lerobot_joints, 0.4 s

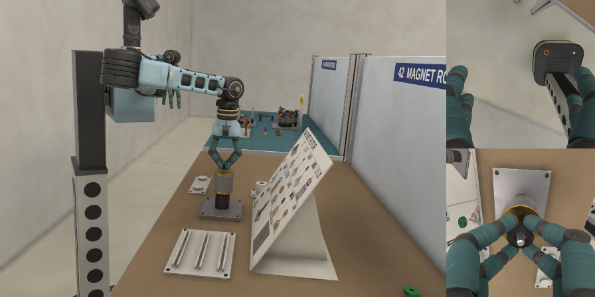R joints 76 128 -82 137 94 -81 -145, 229 -449 1005, 0 1 -100, -90 44 0, 5, tips 19 -11 130, 19 11 130, -19 10 130, -19 -10 130. L joints 93 99 -78 136 -80 101 -52, 309 350 1076, 0 0 -100, 0 -100 0, 112, tips 19 66 131, 19 -66 131, -19 -66 131, -19 66 131. Torso joints 742. Base. Camera -249 -1453 1314, 41 88 -23, 91 -41 5
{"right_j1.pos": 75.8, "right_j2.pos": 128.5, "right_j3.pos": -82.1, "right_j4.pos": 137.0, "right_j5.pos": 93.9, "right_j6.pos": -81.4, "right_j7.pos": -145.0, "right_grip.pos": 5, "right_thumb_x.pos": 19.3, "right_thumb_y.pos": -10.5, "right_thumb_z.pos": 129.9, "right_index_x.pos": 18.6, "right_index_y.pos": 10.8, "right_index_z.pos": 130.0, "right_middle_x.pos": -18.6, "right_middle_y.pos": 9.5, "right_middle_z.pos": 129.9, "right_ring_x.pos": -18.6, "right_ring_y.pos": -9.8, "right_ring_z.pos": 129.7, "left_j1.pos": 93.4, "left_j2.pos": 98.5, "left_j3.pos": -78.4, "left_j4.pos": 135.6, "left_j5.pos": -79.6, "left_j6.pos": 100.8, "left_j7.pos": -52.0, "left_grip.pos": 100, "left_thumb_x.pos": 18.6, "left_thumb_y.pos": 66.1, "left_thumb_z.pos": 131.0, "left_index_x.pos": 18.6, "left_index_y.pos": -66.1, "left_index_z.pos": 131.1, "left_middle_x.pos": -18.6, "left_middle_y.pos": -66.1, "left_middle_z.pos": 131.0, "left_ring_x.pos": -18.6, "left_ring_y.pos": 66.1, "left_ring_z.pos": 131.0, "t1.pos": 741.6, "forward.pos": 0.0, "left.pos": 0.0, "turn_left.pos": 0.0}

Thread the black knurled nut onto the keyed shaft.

{"right_j1.pos": 75.2, "right_j2.pos": 128.3, "right_j3.pos": -83.4, "right_j4.pos": 136.9, "right_j5.pos": 92.8, "right_j6.pos": -79.9, "right_j7.pos": -145.0, "right_grip.pos": 0, "right_thumb_x.pos": 18.6, "right_thumb_y.pos": -3.9, "right_thumb_z.pos": 127.1, "right_index_x.pos": 18.6, "right_index_y.pos": -0.8, "right_index_z.pos": 124.9, "right_middle_x.pos": -18.6, "right_middle_y.pos": -1.4, "right_middle_z.pos": 125.0, "right_ring_x.pos": -18.6, "right_ring_y.pos": 1.2, "right_ring_z.pos": 124.8, "left_j1.pos": 93.4, "left_j2.pos": 98.5, "left_j3.pos": -78.4, "left_j4.pos": 135.6, "left_j5.pos": -79.6, "left_j6.pos": 100.8, "left_j7.pos": -52.0, "left_grip.pos": 100, "left_thumb_x.pos": 18.6, "left_thumb_y.pos": 66.1, "left_thumb_z.pos": 131.0, "left_index_x.pos": 18.6, "left_index_y.pos": -66.1, "left_index_z.pos": 131.1, "left_middle_x.pos": -18.6, "left_middle_y.pos": -66.1, "left_middle_z.pos": 131.1, "left_ring_x.pos": -18.6, "left_ring_y.pos": 66.1, "left_ring_z.pos": 131.0, "t1.pos": 741.6, "forward.pos": -0.2, "left.pos": 0.0, "turn_left.pos": 0.0}
